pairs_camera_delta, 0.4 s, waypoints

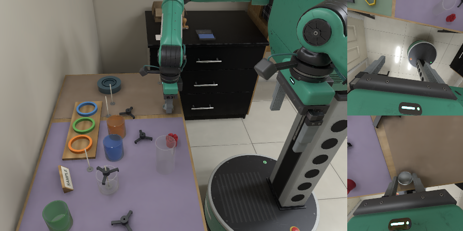R -20 -37 1065, -5 75 66, -10 -66 74, 41. L 229 17 573, -4 75 66, -10 -66 74, 110. Camera 1549, 4 -75 -66

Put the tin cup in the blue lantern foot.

R: position x=-6 y=-21 z=-14 grip=-3 | L: position x=+0 y=+0 z=+0 rotation rx=-0.1 ry=+0.0 rz=+0.0
